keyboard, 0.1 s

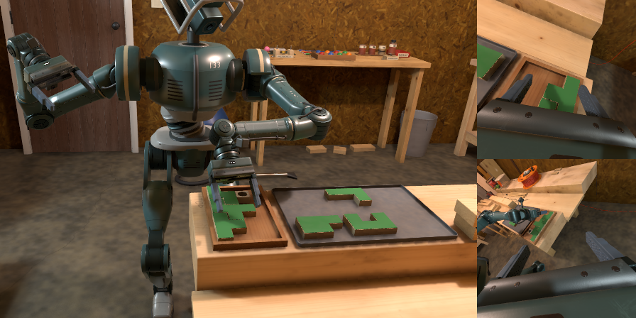R -421 304 1079, 73 51 -45, -61 21 -76, 110. L 27 521 933, 26 65 -71, -94 0 -34, 90. Base. Camera 602, 2 39 92, 100 -5 0

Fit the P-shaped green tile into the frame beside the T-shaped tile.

L> d13 w1 q4
